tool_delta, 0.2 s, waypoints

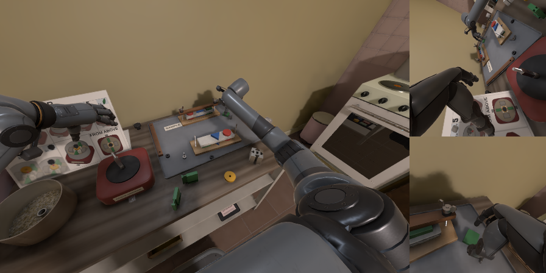R 137 468 698, -23 97 7, 44 4 90, 29, tips 17 15 124, 26 78 125, 6 43 75, -13 40 66. L -371 312 353, -30 86 42, -73 8 -67, 96, tips 17 13 122, 29 -106 123, 6 -107 125, -18 -107 121. Base. Camera 509, 0 70 71, 100 0 0

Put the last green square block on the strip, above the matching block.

R498501508500500500499t499499500i500500500m500500500r500500500 L500500500t500500500i500500500m500500500r500500500 B500500500
